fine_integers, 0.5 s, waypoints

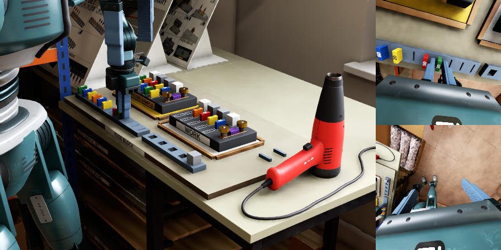R 405 -299 1249, 0 0 -100, 0 -100 0, 110. L 106 424 828, -1 0 -100, 77 -63 -1, 18. Base. Camera 701 -1093 1491, -24 89 -40, 96 26 1
40466,-29935,124891,-31416,-1,-5,11000,10563,42395,82820,-28329,-13450,202,1787,0,0,0

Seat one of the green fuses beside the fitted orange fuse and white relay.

40436,-29924,124854,-31415,0,-17,11000,10544,42371,82833,-28341,-13535,239,0,-19,-6,3
